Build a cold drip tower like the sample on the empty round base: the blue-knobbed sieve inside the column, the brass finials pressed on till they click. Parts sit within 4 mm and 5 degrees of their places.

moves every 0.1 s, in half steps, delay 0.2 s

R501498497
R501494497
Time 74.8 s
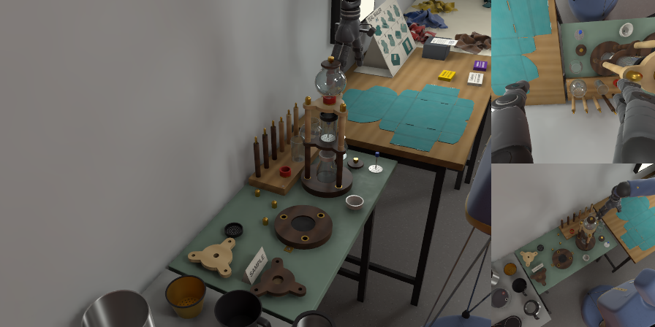C534 R570662619501600500439501420152t500408677i515590678m485590678e670546653

R501488496e499496503
R501480496e499486503
R501472496e499478503
R501466496e499472503
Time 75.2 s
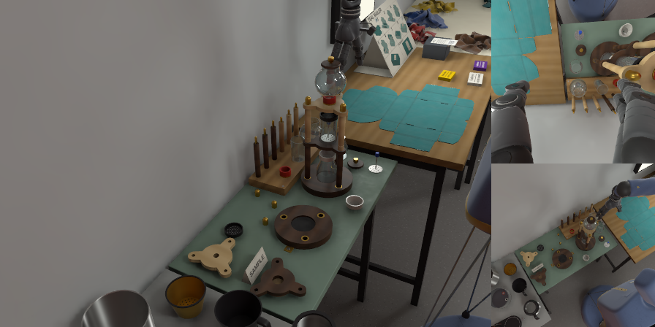C534 R570660619501600500439501420152t500408677i515590678m485590678e670544653

R499458498e499466503
R499450498e501462502
R501448497e503460501
R501452496e501462502
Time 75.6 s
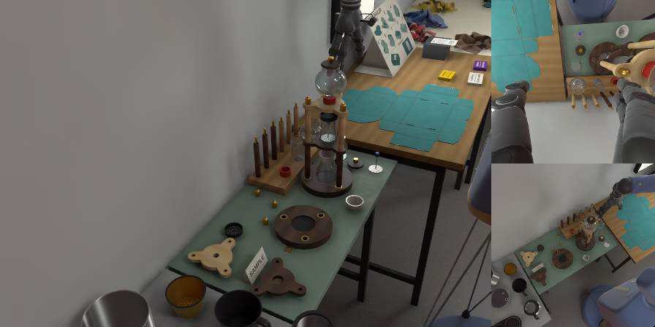C534 R570651620501600500440501420152t500408677i515590678m485590678e670535653

R501456496e499464504
R501456496e499464504
R499454498e501462502
R499456498e501462502
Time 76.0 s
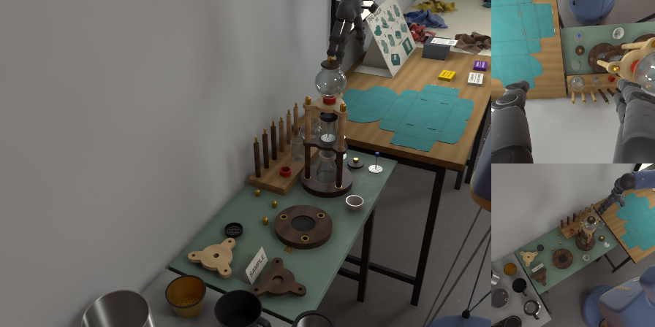C534 R570642619501600500439501420152t500408677i515590678m485590678e671526653

R501458496e499464503
R501458496e499466504
R501458496e499464504
R501458496e499462504
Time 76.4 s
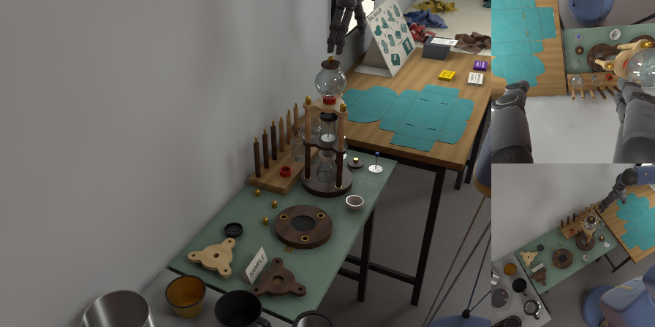C534 R570632619501600500439501420152t500408677i515590678m485590678e671517652

R501454496e501460502
R501454497e501462502
R501458497e499466504
R501456496e499464504
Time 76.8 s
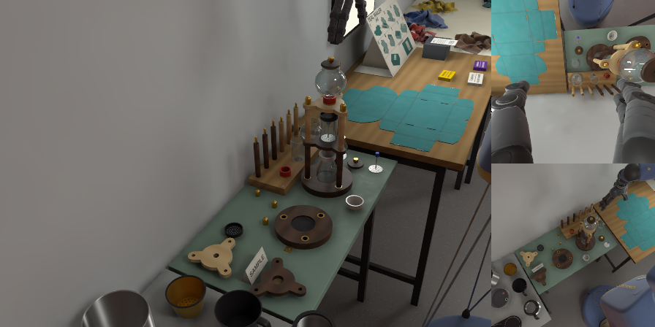C534 R570623619501600500440501420152t500408677i515590678m485590678e671508652

R501454496e499462503
R501454496e501462502
R501456496e499464504
R501456496e499462504
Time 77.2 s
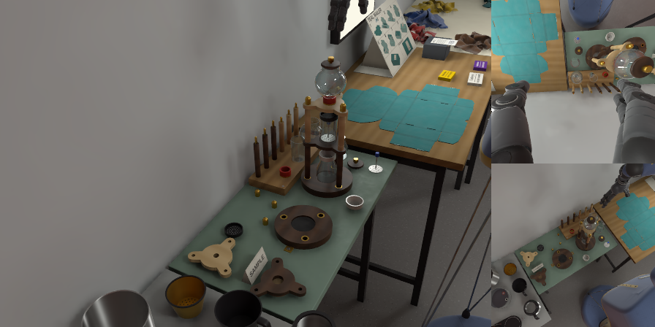C534 R570614619501600500439501420152t500408677i515590678m485590678e671499652

R501454497e501460502
R501454497e501462502
R501456496e499464504
R501456496e499464504
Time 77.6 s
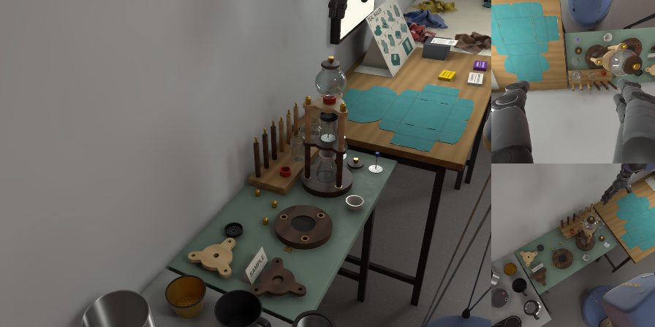C534 R570605620501600500440501420152t500408677i515590678m485590678e671489652

R499456496e499462503
R501456496e499462503
R501458496e499464504
R501464496e498466505
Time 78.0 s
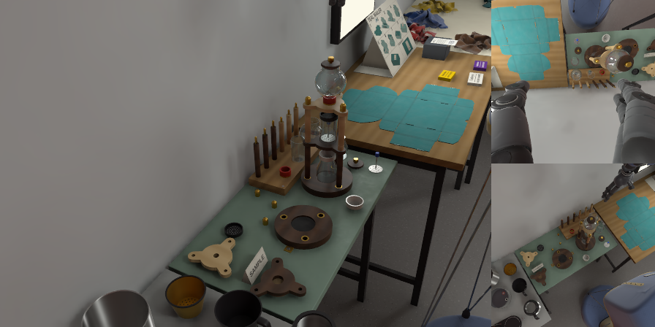C534 R570596620501600500439501420152t500408677i515590678m485590678e671480652

R501474496e498474505
R501480496e499484504
hold
R501494497
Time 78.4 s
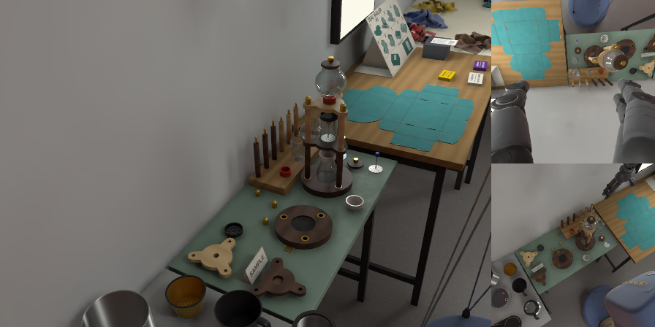C534 R570590619501600500439501420152t500408677i515590678m485590678e670474653

hold
hold
hold
B500502501
B499512506
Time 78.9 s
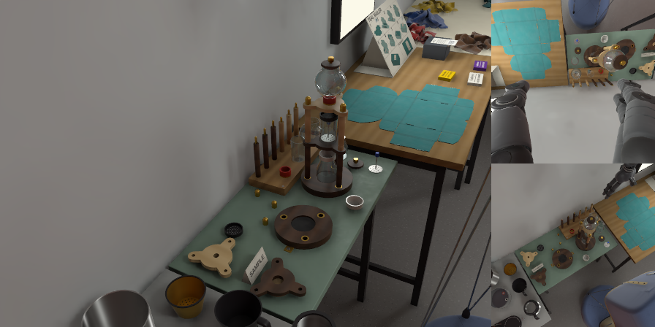C534 R570590620501600500439500420152t500408677i515590678m485590678e670473653

B498527514
B497541521
B497550526
B496555528
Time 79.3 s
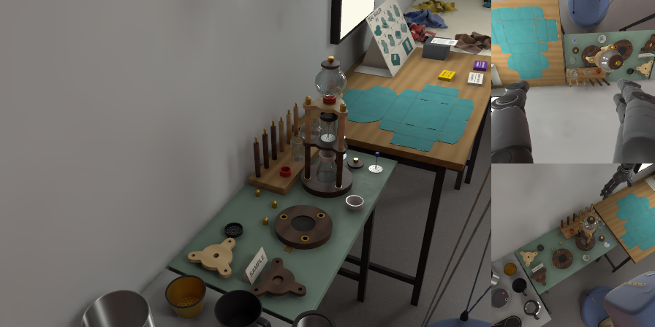C534 R563590611500600500442500419152t500408677i515590678m485590678e656473643

B496556529
B497549526
B497539521
B498523513
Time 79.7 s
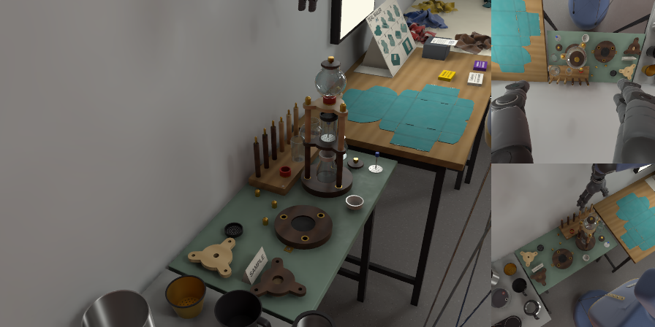C534 R538590578501600501449501414152t500408677i515590678m485590678e632473622

hold
hold
hold
hold
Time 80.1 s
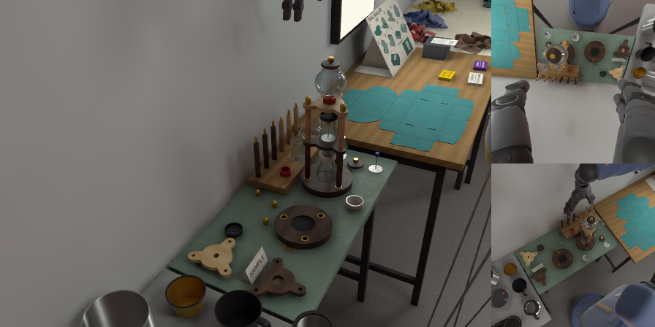C534 R531590568501600501452501412152t500408677i515590678m485590678e626474616

hold
hold
hold
hold
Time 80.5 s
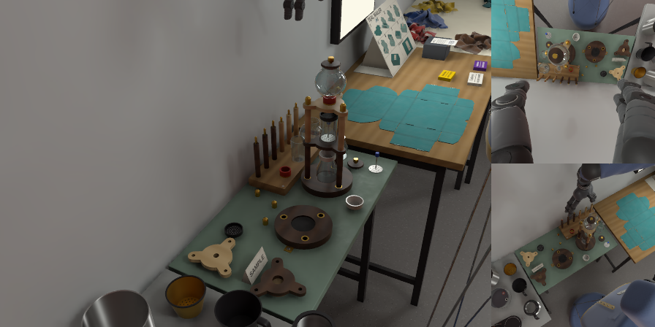C534 R531590569501600500452500412152t500408677i515590678m485590678e625473616

hold
R509486507500498500500t500506500i500494500m500494500
R514476516500496500500t500512500i500488500m500488500
R530474536500492500500t500511500i500489500m500489500
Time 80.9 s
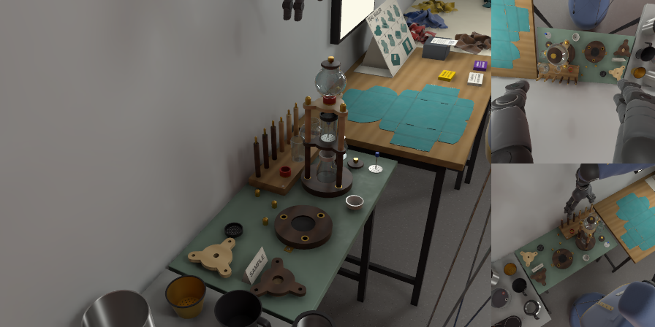C534 R532590569501600500452501412152t500408677i515590678m485590678e627473616

R545480558500488500500t500510499i500490499m500490499e567504527
R555490576500486500500t500507499i500489499m500489499e575510530
R560502582502482499500t500506500i500489500m500489500e576520534
R559516581502480499500t500506500i500488500m500488500e570528534
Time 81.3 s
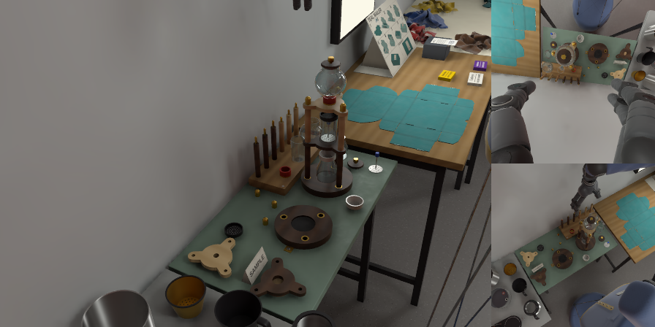C534 R539585579500600500458500409131t500422677i515576678m485576678e641474621

R557526579502478499500t500507500i500487500m500487500e568532535
R553534574502478499500t500508500i500488500m500488500e564538534
R549544571502476499500t500508500i500488500m500488500e558542532
R547556566502476499500t500508500i500488500m500488500e551546530
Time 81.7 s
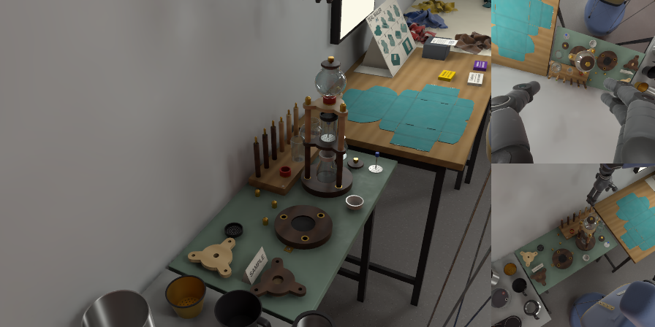C534 R552590598500600500473500404107t500431677i515560678m485560678e656480628

R543564559503476501500t500509500i500489500m500489500e544548529
R537576548503476501500t500509500i500495500m500495500e534552528
R531584540502478499500t500510500i500496500m500496500e520552527
R523590528500478500500t500510500e509550524
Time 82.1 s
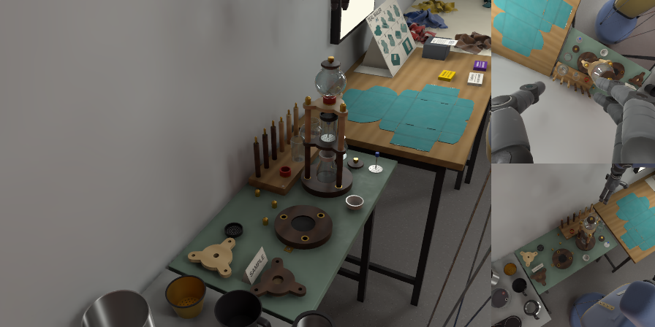C534 R563606614500600500494500400082t500442677i515547678m485547678e666490634

R515596518500480500500t500499500i500499500m500499500e500550523
R507598508503482501500t500509499i500491499m500491499e486550520
R504598501503484501500t500503500i500499500m500499500e481548518
R501598497501486502500t500505500e478548516
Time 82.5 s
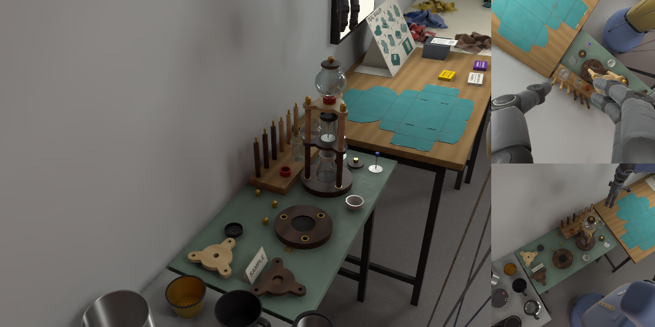C534 R566625619501600499508499400075t500448677i515545678m485545678e664500639

R501600496501490502500t500501500e474550516
R501600496t500501500i500502500m500502500e474552516
R501602496501498502500t500501500e471554515
R501600496e471554513
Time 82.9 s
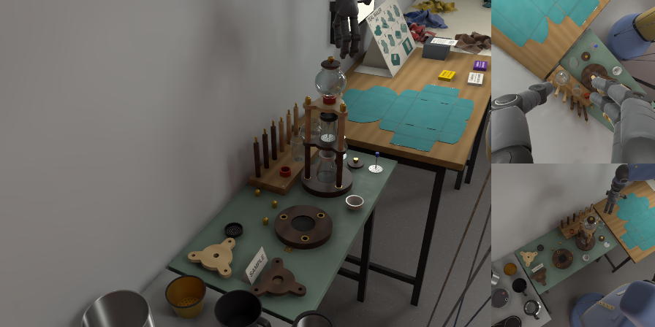C534 R566647619501600500517500401068t500453676i515543678m485544678e657510642

R501600496e468556512
R501600496e470558511
R501600497e467558508
R501602497e464562507
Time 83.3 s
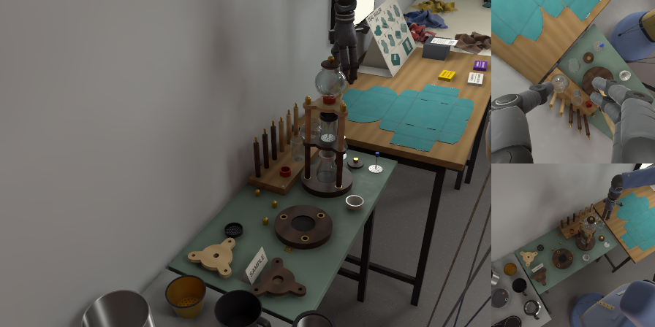C534 R566670619501600500518500402068t500454676i515544678m485544678e649521644

R499600496e463562505
R501600496e467564503
R499598498e474568503
R499590498e489582506
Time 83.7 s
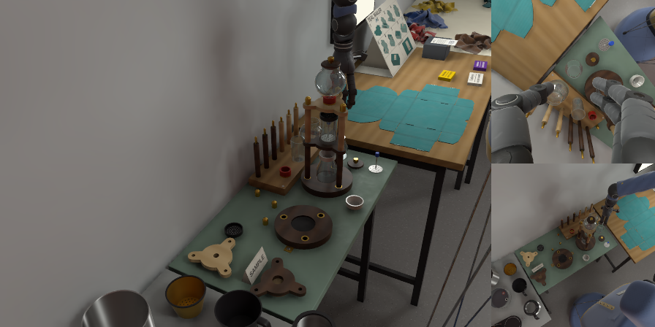C534 R566693619501600500518500402068t500454676i515544678m485544678e640533644

R501580496
R503560497e518582508
R499538498
R504518499e518540504
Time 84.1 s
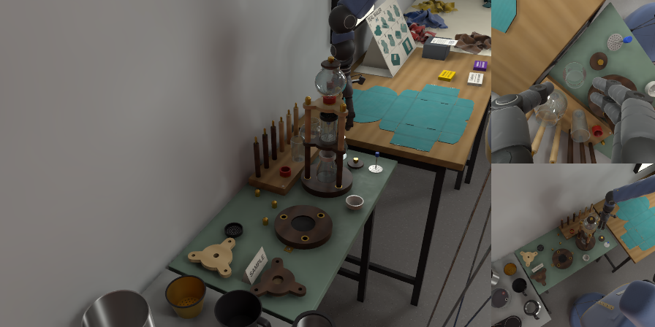C534 R566713619501600500518500402068t500454676i515544678m485544678e638550645

hold
hold
hold
hold
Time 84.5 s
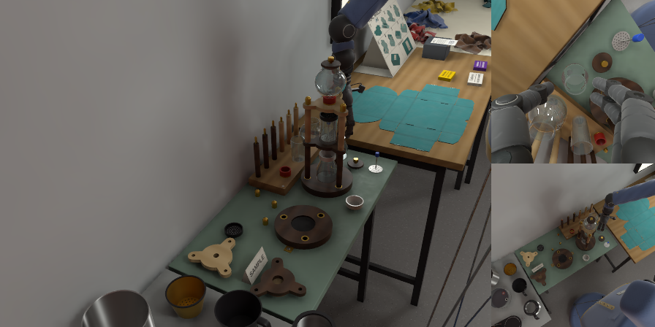C534 R566717619500600500518500402068t500454676i515544678m485544678e640555646

hold
R501496496
R500494494
hold
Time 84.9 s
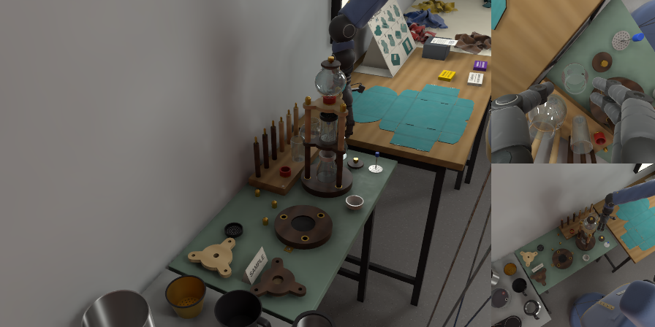C534 R566717619500600500518500402068t500454676i515544678m485544678e641555646

hold
hold
R499506498t500505500i500495500m500495500e504518501
R499516498e502530499
R501530496t500505500i500495500m500495500e504546499
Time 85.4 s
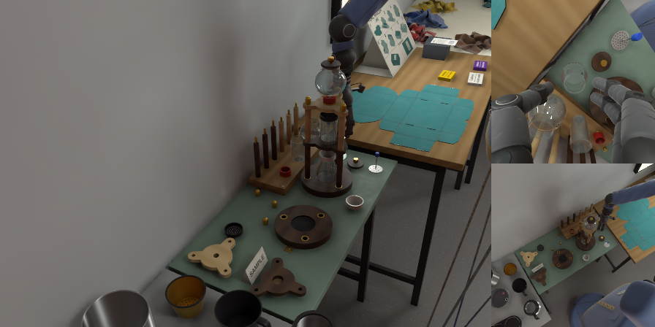C534 R566717618500600500518500402068t500454677i515544678m485544678e641555646

R499536496t500505500i500495500m500495500e506554498
R501532497t500505500i500495500m500495500e510548498
R501522497t500505500i500495500m500495500e506534498
R501510497t500505500i500495500m500495500e504520499
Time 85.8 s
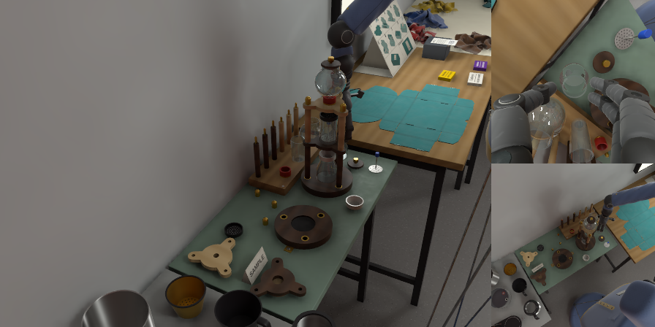C534 R566724618501600500518500402055t500460677i515538678m485538678e642565645

Rt500505500i500495500m500495500
Rt500505500i500495500m500495500
Rt500505500i500495500m500495500
Rt500505500i500495500m500495500
